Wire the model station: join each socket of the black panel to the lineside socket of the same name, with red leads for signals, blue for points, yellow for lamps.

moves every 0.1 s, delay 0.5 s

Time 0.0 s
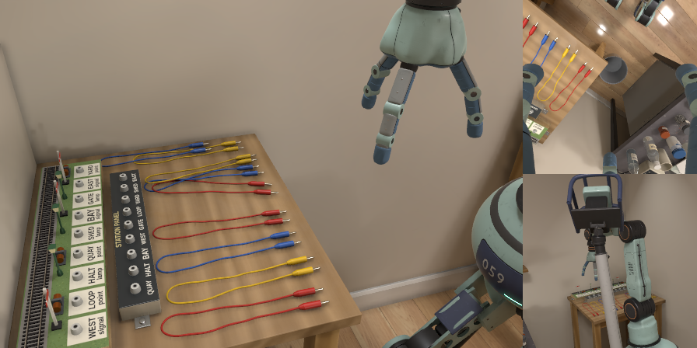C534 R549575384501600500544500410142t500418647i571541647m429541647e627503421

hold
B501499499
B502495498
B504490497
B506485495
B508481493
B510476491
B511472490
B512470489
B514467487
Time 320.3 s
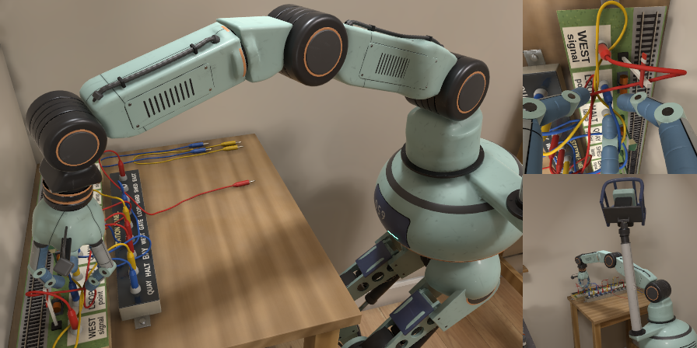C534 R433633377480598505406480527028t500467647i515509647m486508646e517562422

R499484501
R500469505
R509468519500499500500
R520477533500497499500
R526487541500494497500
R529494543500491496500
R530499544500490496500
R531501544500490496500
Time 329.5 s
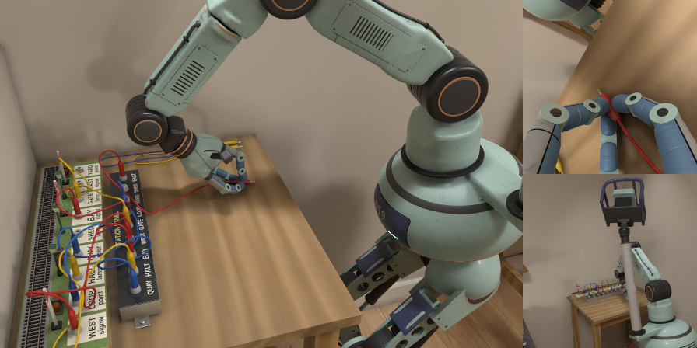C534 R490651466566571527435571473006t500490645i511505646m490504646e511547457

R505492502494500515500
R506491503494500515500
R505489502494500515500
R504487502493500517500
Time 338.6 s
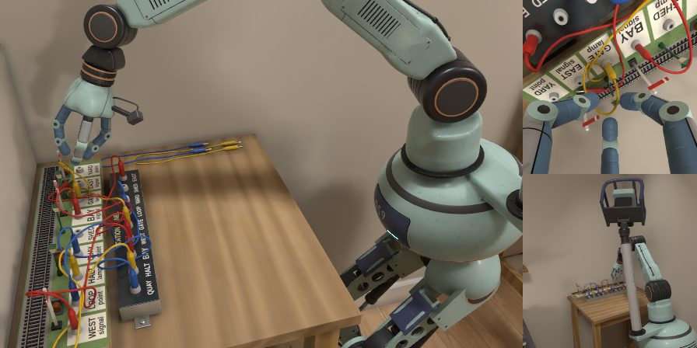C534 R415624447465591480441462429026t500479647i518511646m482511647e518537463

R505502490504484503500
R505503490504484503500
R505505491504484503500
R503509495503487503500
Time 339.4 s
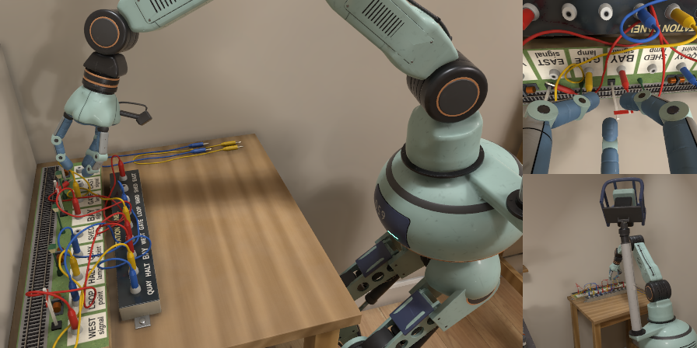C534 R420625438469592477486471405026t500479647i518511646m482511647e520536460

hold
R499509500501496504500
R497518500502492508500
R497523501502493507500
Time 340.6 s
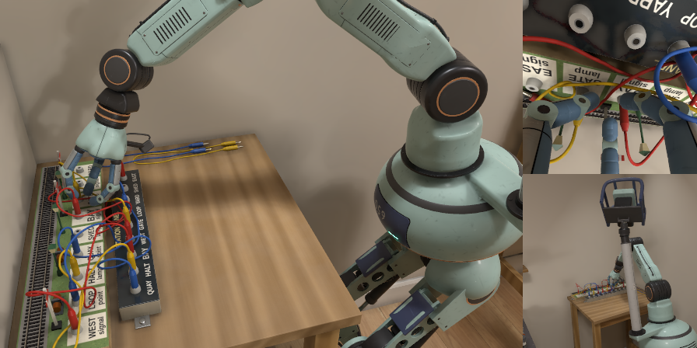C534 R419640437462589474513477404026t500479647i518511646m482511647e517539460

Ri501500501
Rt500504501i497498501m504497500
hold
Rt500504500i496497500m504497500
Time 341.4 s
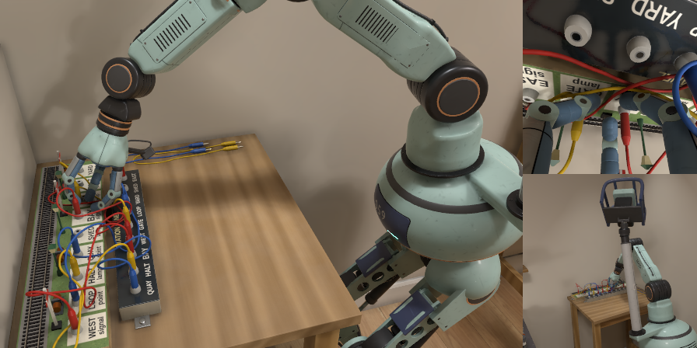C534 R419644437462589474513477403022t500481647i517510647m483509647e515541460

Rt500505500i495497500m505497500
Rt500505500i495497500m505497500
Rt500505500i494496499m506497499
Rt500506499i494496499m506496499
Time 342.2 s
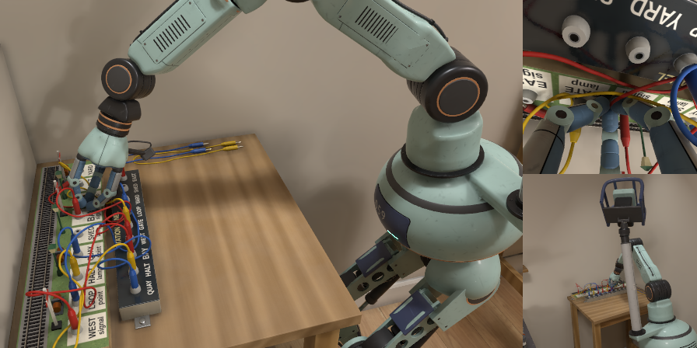C534 R419644436462589474513477404001t500491647i508505648m493504648e515541459

Rt500521488i474484481m524486482
hold
hold
hold
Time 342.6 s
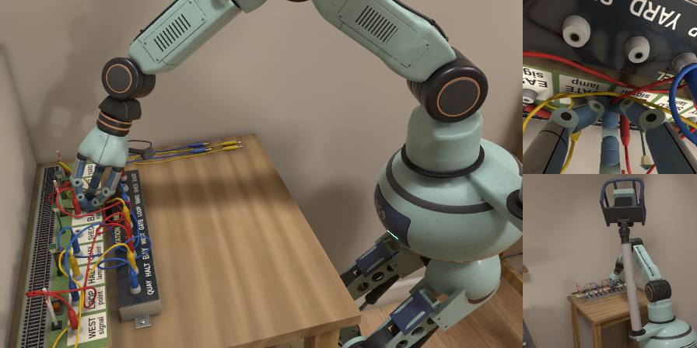C534 R419644437462589474513477404000t500493649i506505649m495503649e515541460

Rm525486481
hold
R500502500
hold
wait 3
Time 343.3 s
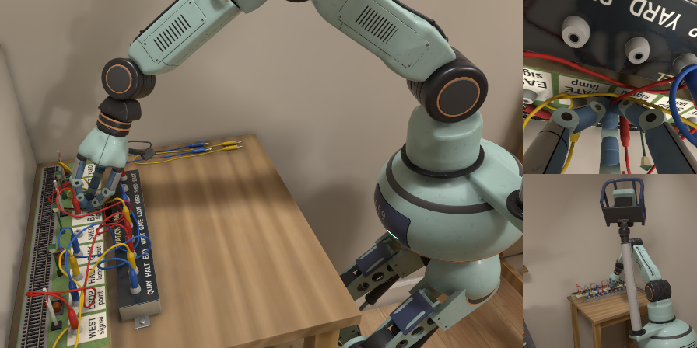C534 R419644436462589474513477404000t500494648i506504649m495503648e515541460

hold
R499498500
R499493500
R500487500t500517490i478487484m522487484
R501484500t500512493i484490489m516490490
R500483500t500511495i486491491m514492492
R499482500
R500484500
R500487500t500511494m514491491
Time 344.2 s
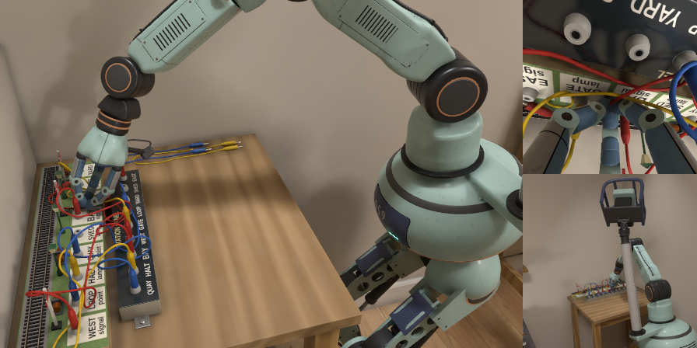C534 R419643437462589474513477404000t500494648i506504649m495503648e516541460

R500492500
hold
R500500500
hold
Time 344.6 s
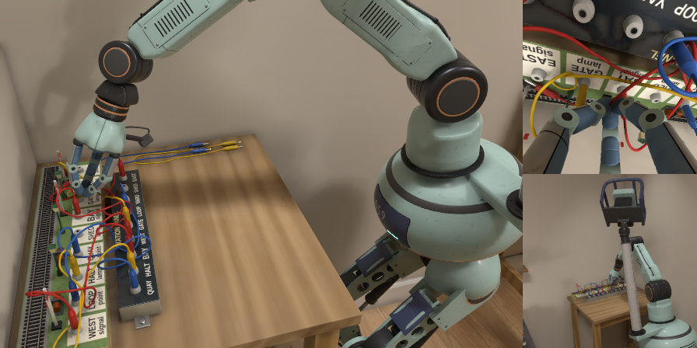C534 R419636437462589474513477404000t500494648i506504649m495504649e518537460

hold
R497494501
R493488502
R489486503
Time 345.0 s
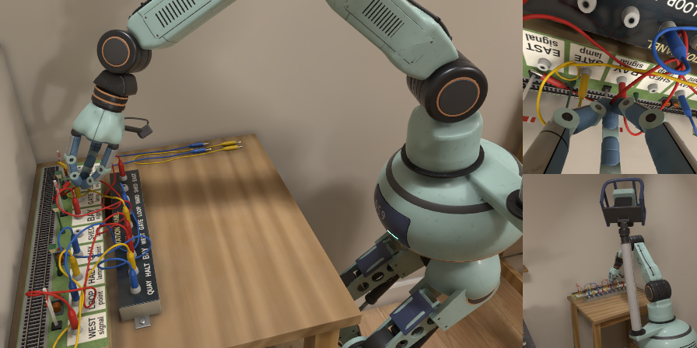C534 R419632437462589474513477404000t500494648i506504649m495504649e520536460

R487487504
R485489504
R482492503
R481495503
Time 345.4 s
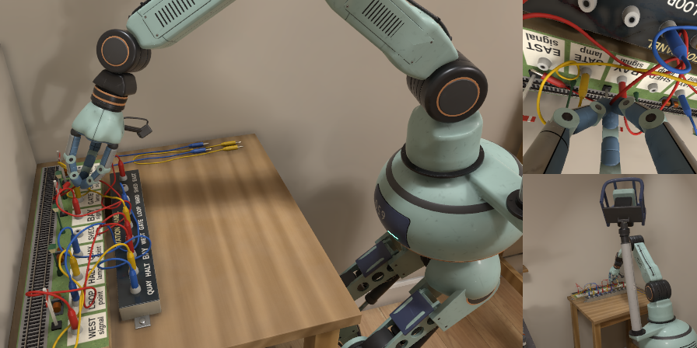C534 R419631437462589474513477404000t500494648i506504649m495504649e519536460

R481495503
R482493503
R484491503
R487488503500500501500
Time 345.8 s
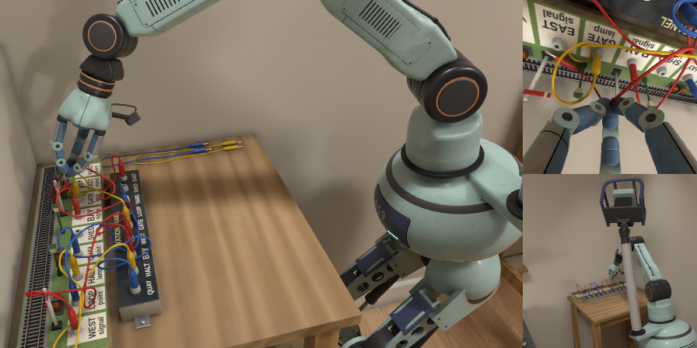C534 R413625438462589474513477404000t500494648i506504649m495504649e517538461

R489485504
R493482504
R496481503
R498481502
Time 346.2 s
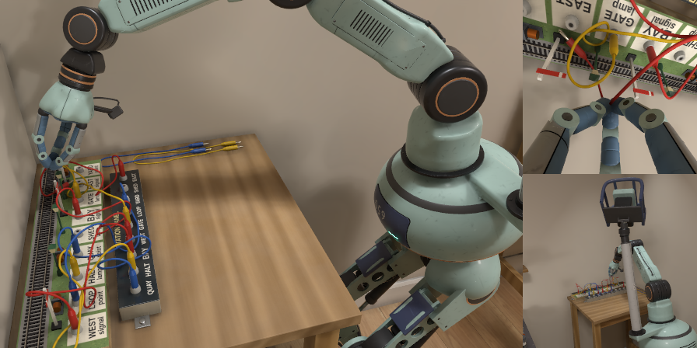C534 R406623439462589474513477403000t500494648i506504649m495504649e512545462

R499485502
R499492501
hold
R500500500
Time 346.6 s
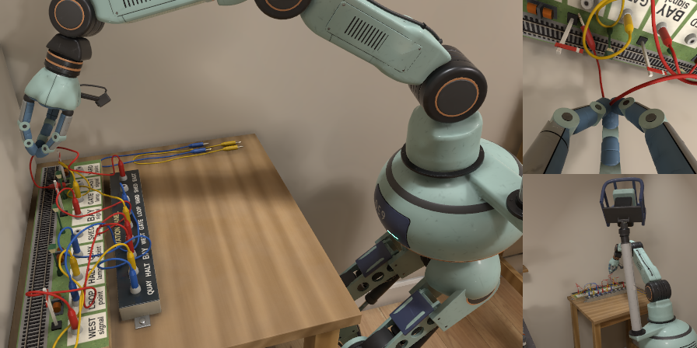C534 R400617441462589474513477403000t500494648i506504649m495504649e510549462

hold
hold
R500489499
R499478498
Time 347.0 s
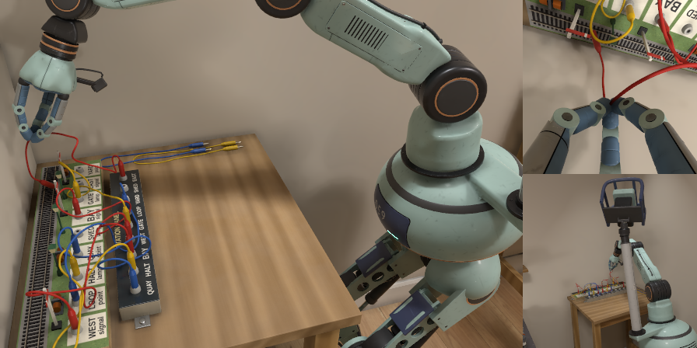C534 R400610442462589474513477403000t500494648i506504649m495504649e510548463

R499472497
R500472497
R501470498
R502470499
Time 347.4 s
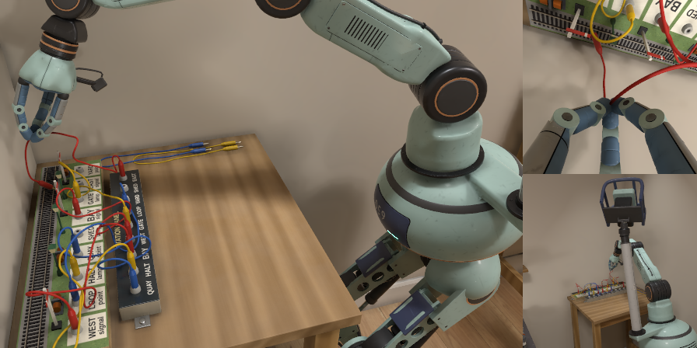C534 R400610442462589474513477403000t500494648i506504649m495504649e510548463

R507473501
R513478504
R520484506
R526493508
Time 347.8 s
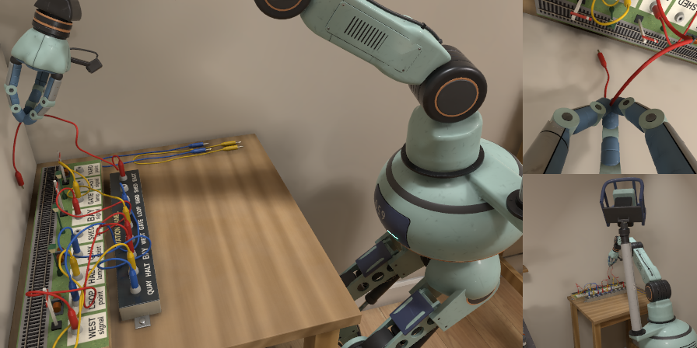C534 R399599441462589474513477403000t500494648i506504649m495504649e510549463

R529498508
R530500509t500512494i484490490m515491490
R529502509t500511494i485491491m514491491
R529502509
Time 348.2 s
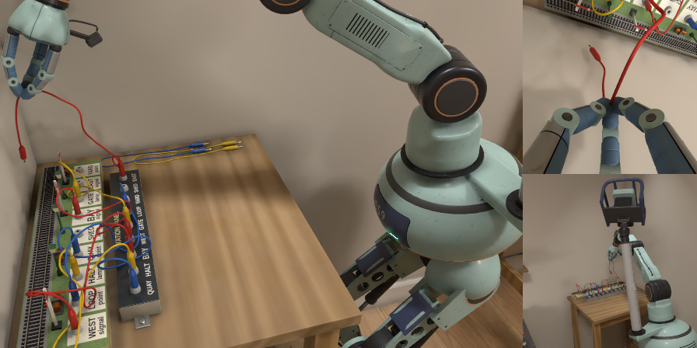C534 R402587441462589474513477403000t500494648i506504649m495504649e512545463

R528502509t500513493i483490489m516490489
R528503509501500499500t500511494i485491491m514491491
R529503509502500496500
R529502508503501494500t500513493i483490489m516490489
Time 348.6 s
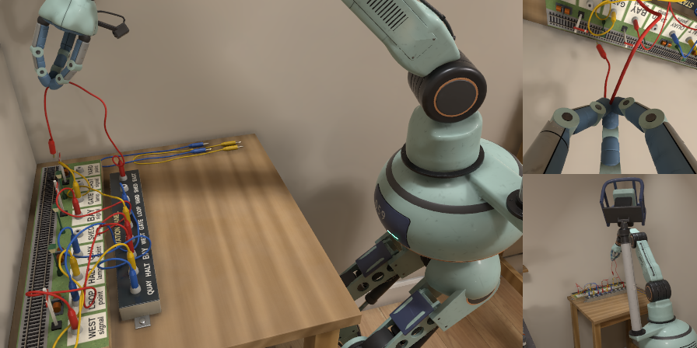C534 R414585445461588474513477404000t500494648i506504649m495504649e525529464

R528502508503501494500t500514492i481489487m518489488
R528503508503500494500t500516491i479488485m520488486
R528503509504500494500t500511494i485491491m514491491
R527504508504501494500t500513493i483490489m516490489
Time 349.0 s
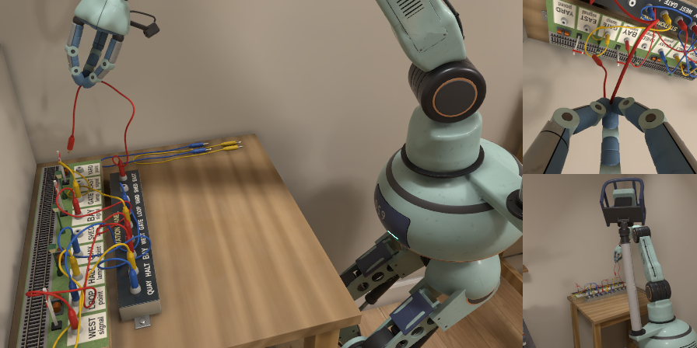C534 R427587449461589474513477403000t500494648i506504649m495504649e537519465

R527506507504501494500t500514492i481489487m518489488
R528507508504501494500t500511494i485491491m514491491
R527508508503501494500t500512494i484491490m515491490
R527510507503500493500
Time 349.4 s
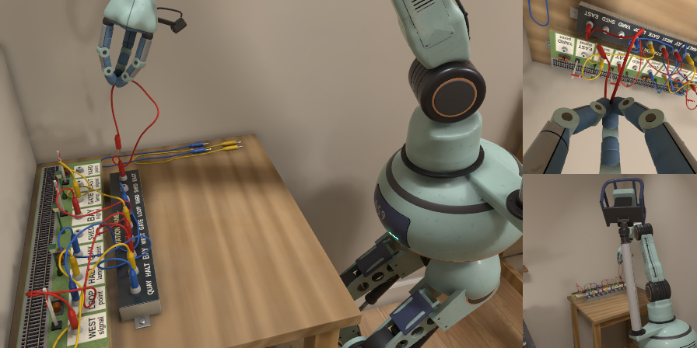C534 R440588453468592478510481402000t500494648i506504649m495504649e545514465

R526512506504500493500t500511494i485491491m514491491
R525514506504501494500
R524516506504501494500
R524517506503501494500
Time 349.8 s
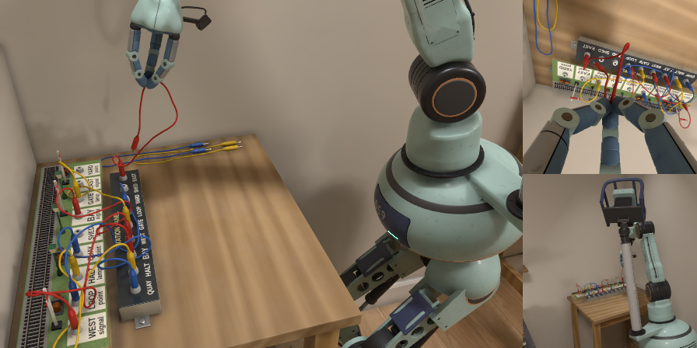C534 R453590457476596484508486401000t500494648i506504649m495504649e552511465

R523518506503501494500
R522518505504500494500
R522518505504500494500
R521517505503501494500
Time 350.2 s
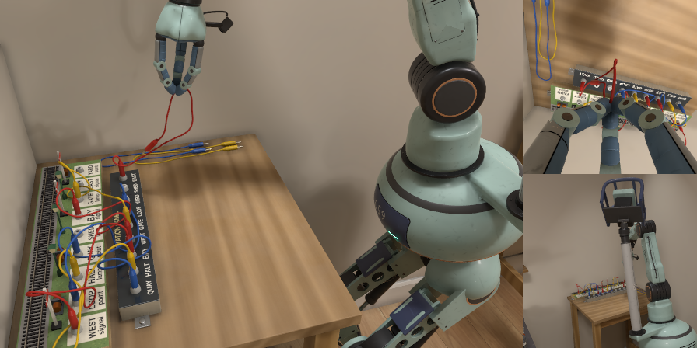C534 R464596460484598490506490401000t500494648i506504649m495504649e557509465

R518515504503501495500
R513511503502500497500
R508506502501500498500
hold
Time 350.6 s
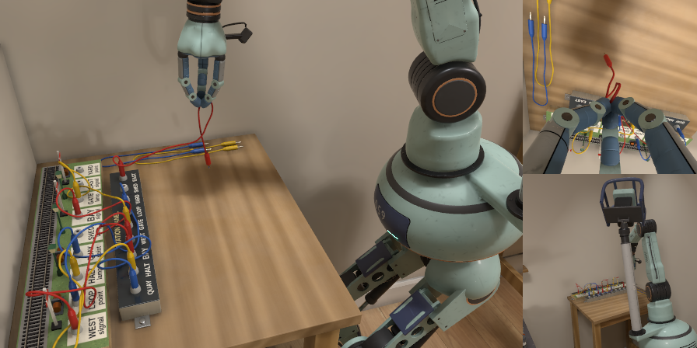C534 R475603463493600495504495400000t500494648i506504649m495503649e559508465

hold
hold
hold
hold
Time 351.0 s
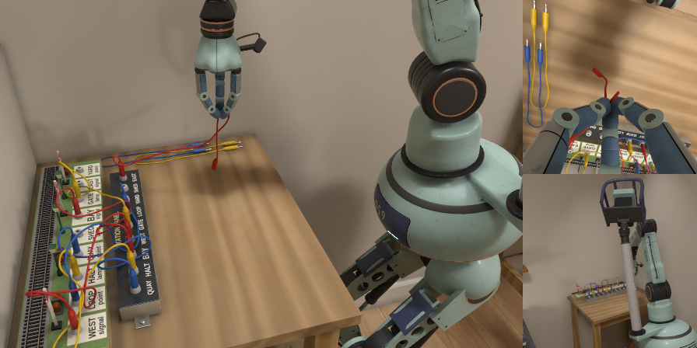C534 R483610465499600499503499400000t500494648i506504649m495503649e560508464

hold
hold
hold
hold
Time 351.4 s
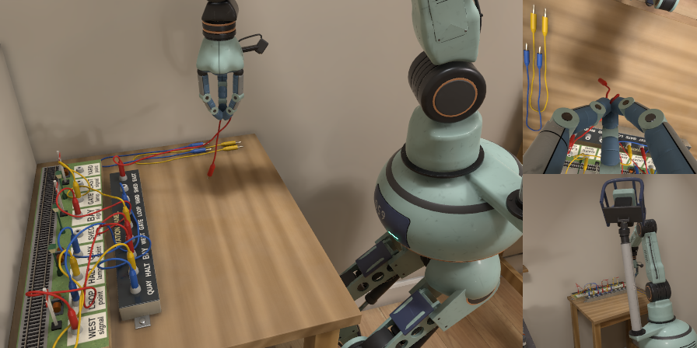C534 R484610465500600499503499400000t500494648i506504649m495503649e560508464

hold
hold
hold
hold
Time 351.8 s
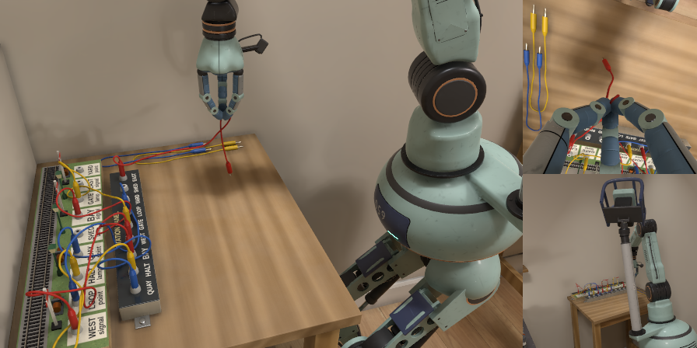C534 R484610465500600499503499400000t500494648i506504649m495503649e560508464

hold
hold
hold
hold
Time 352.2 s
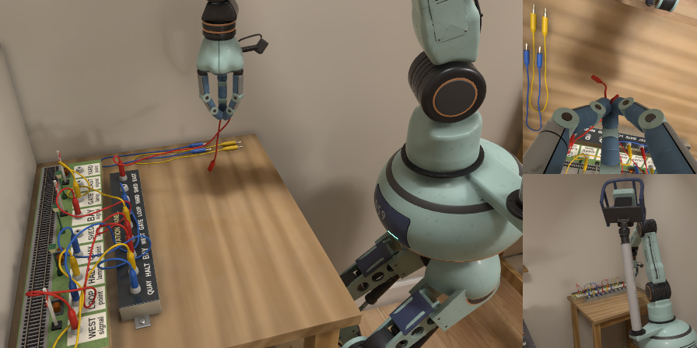C534 R484610465500600499503499400000t500494648i506504649m495503649e560508464

hold
hold
hold
hold
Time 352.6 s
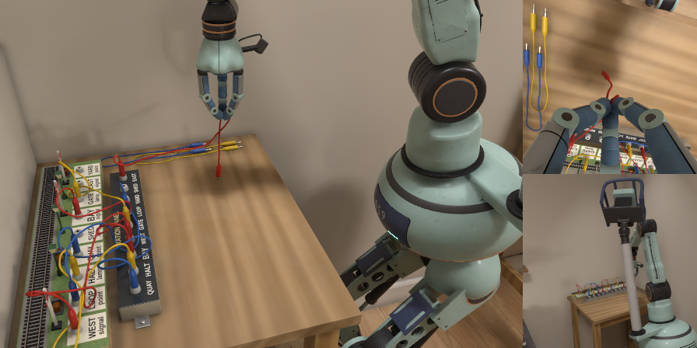C534 R484610465500600499503499400000t500494648i506504649m495503649e560508464

hold
hold
hold
hold
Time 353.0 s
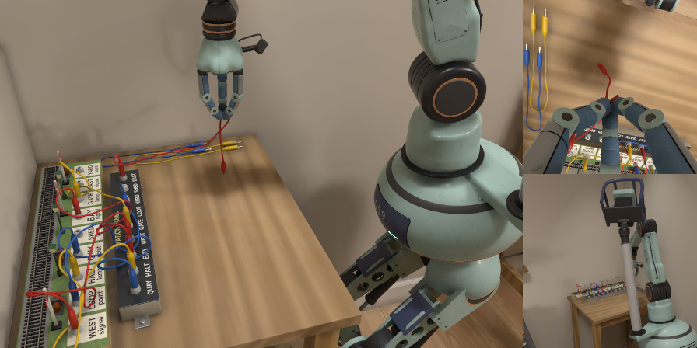C534 R484610465500600499503499400000t500494648i506504649m495503649e560508464

hold
hold
hold
hold
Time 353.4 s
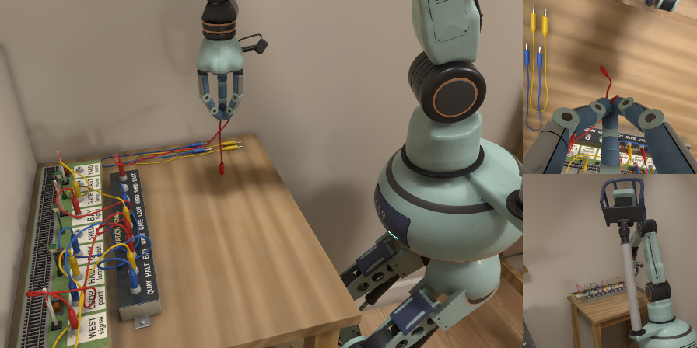C534 R484610465500600499503499400000t500494648i506504649m495503649e560508464

hold
hold
R496506500
R492512501
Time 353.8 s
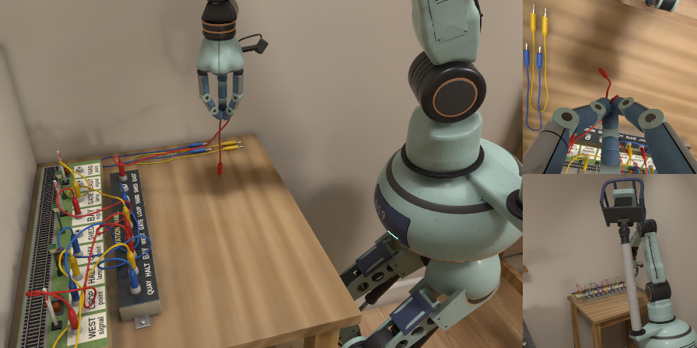C534 R484610465500600499503499400000t500494648i506504649m495503649e560508464

R486513501500499500500
R481512500500497500500
R479511498500493500500
R479511498500488500500
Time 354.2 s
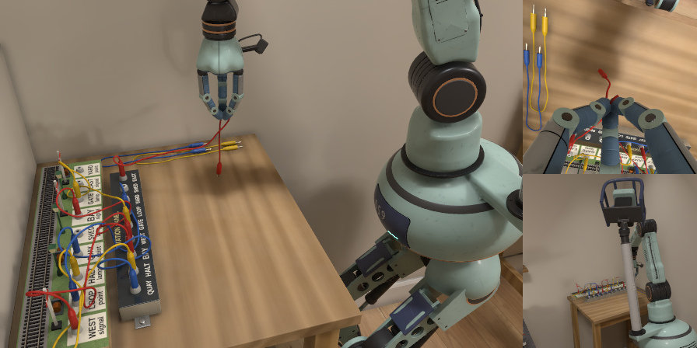C534 R484610465500600499503499400000t500494648i506504649m495503649e560508464

R479512498500486501500
R480513498500486501500
R482515497500485501500
R483516497500486500500
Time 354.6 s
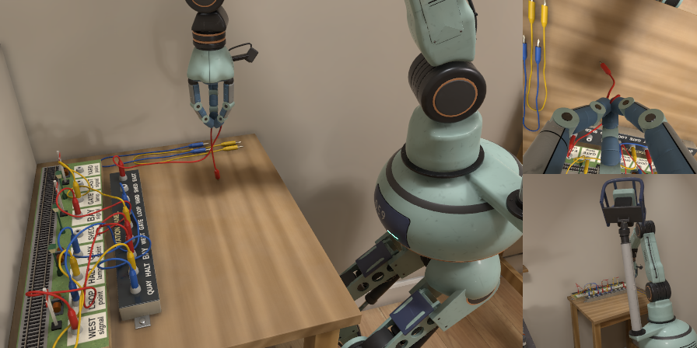C534 R478615465501600499505499400000t500494648i506504649m495503649e553511465

R483516497500486500500
R484517497500486501500
R485519497500486501500
R486519497500485501500
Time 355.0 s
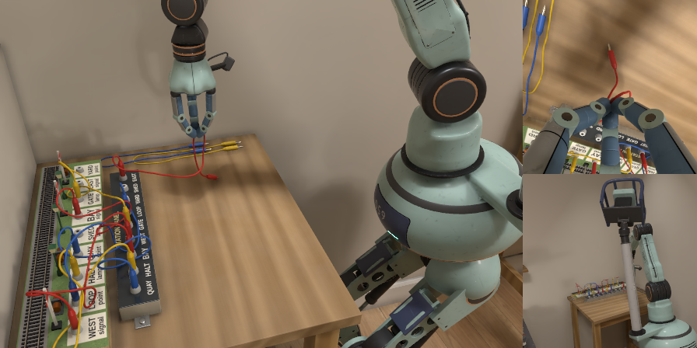C534 R470620464501600499522499402000t500494648i506504649m495503649e544515464

R488520497500485500500
R489521497500486500500
R490522497500486501500
R491522497500486501500
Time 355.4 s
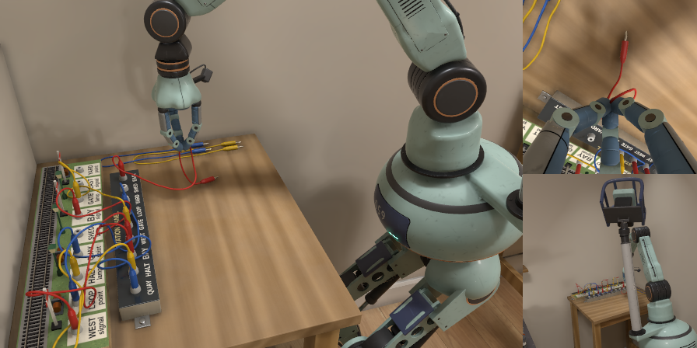C534 R462627463501600499543499410000t500494648i506504649m495503649e535521464

R493522498500486500500
R495522499500487500500
R497519499500489501500
R498515499500491501500
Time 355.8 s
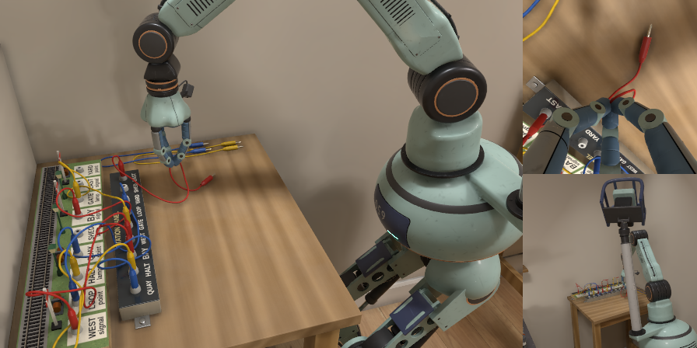C534 R456637462501600499564499423000t500494648i506504649m495503649e528527463

R499508500500495500500
hold
hold
R501500500
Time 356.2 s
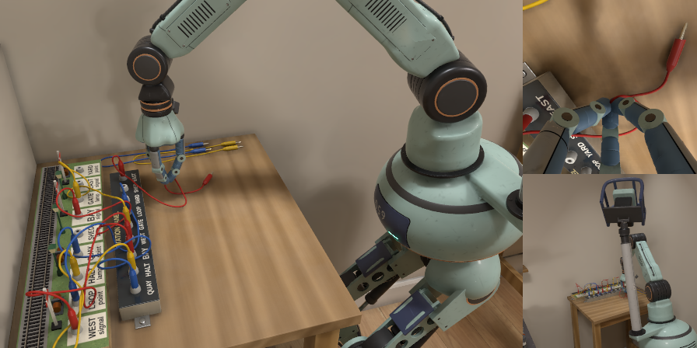C534 R452647461501600500579499438000t500494648i506504649m495503649e522533463

Ri486492491m513492491
Rt500503497i494496494m505496495
Rt500487499i509505497m490505498
Rt500477499i519511498m480511498
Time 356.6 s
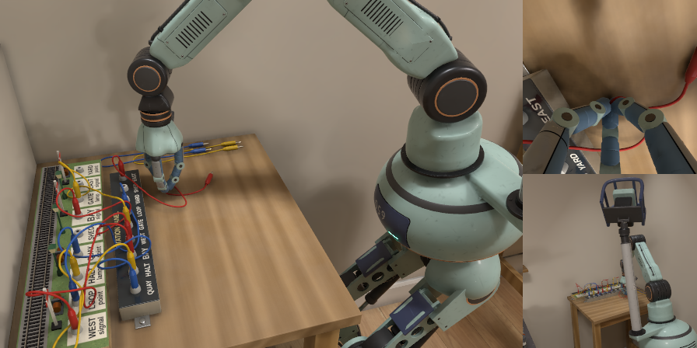C534 R452651460501600500584499445000t500494648i506504649m495503649e520535463

Rt500475499i521512498m479512499
Rt500484499i516509500m485509500
Rt500494500i507504500
hold
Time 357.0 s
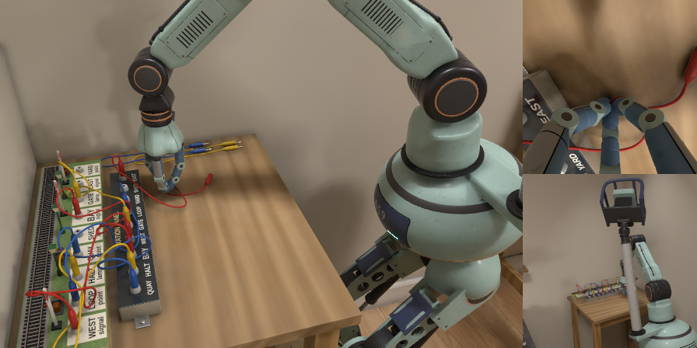C534 R452651460500600499584499445000t500494648i506504649m495503648e520535463

Rt500501500
Rt500501500
hold
hold
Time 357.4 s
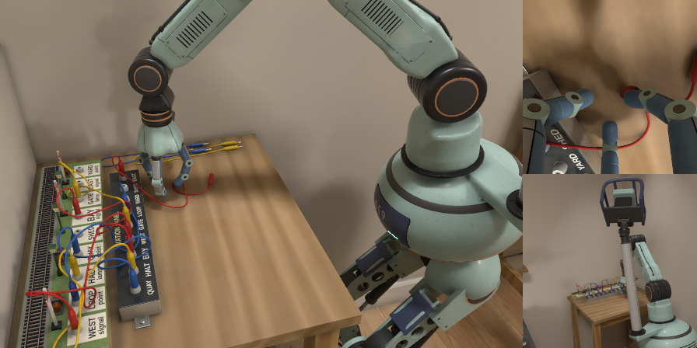C534 R452651460500600500584499445041t500470646i524514646m476514646e520535463

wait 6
R500499500
R500493500
R500487500
R500479500
R500475500
R500477500
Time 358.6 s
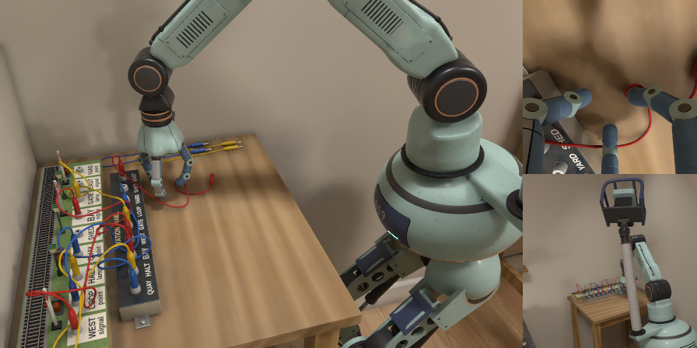C534 R452651460500600500584499445045t500469647i526515646m474515646e520535463

R500481500
R500489500
hold
hold
